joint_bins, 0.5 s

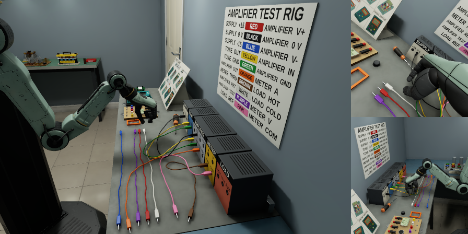R joints -54 10 124 1 -96 7, 354 425 93, -6 6 -100, 65 76 1, 7, tips 19 38 149, 21 75 150, 8 53 90, -13 48 80. Torso joints 571. Base. Camera 944 -334 576, -44 78 -44, 87 49 1

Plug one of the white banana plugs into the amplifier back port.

123 114 124 123 144 174 15 128 128 128 128 128 128 128 128 128 128 128 128 128 128 128 128
